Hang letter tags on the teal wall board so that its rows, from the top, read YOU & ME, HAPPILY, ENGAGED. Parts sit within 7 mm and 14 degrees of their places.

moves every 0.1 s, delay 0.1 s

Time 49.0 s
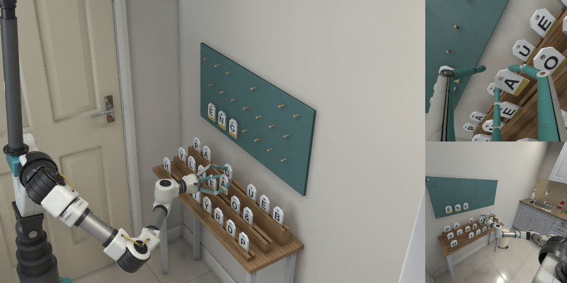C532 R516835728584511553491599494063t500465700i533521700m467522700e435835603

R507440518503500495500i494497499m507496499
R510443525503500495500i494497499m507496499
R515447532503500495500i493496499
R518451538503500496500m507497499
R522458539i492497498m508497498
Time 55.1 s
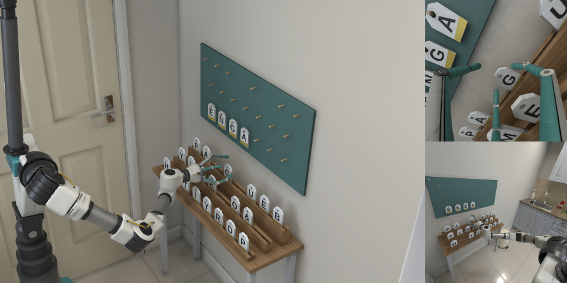C532 R520848758584512554489599493080t500453700i540524699m460524699e434841633

hold
hold
hold
Rt500503500i498498500m502498500
Rt500508500i493495500m507495500
Rt500501500i499499500m501499500
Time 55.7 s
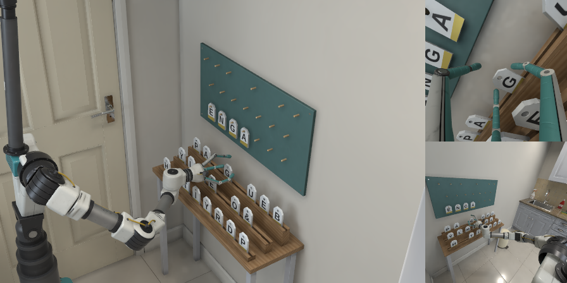C532 R521848758583513554489599493080t500453700i540523699m460523699e434841634

Rt500511498i486492498m515492498
Rt500503500i498499500m502499500
Rt500505500m504498500
Rt500508499i487494498m513493498
Rt500524494i468482491m531483491
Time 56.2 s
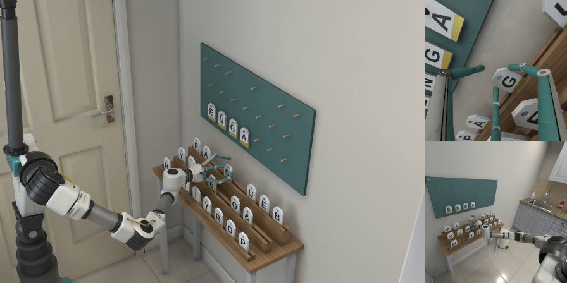C532 R521848758583513554489599493062t500463699i534519699m468518699e434841634

Rt500530491i457477485m541478485
Rt500490503i498505501m501506501
Rt500480506i500508502m499508502
Rt500479505i499509501m499509501
Rt500495501i497505500m503507500
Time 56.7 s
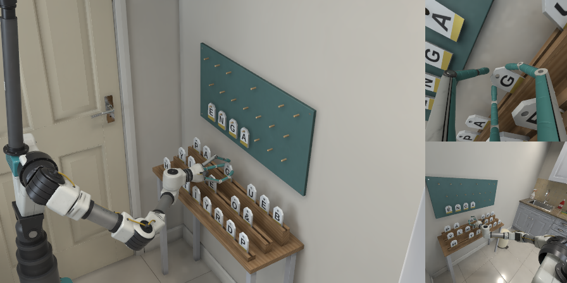C532 R521848758583513554489599493056t500469699i533516700m467515700e434841634

Rt500501500i496504500
Rt500503499m505503499
Ri496501499
R499498501i495500499m505500499
R499493501i495499499m506499500
R499486500
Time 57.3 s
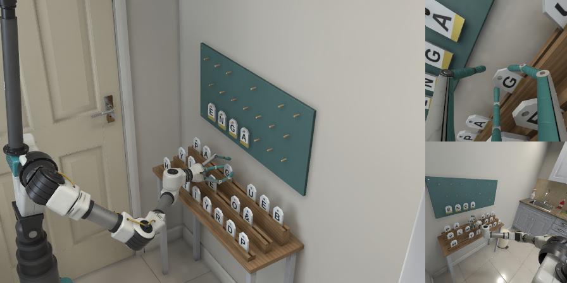C532 R521848758584513554489599494062t500465699i532520700m467521700e434841634

R499473500i494498499m507498499
R499460499i494497499m507497499
R501448497500500499500m507496499
R503443492501500498500i493497499m508496499
R508442484502500496500i492497499
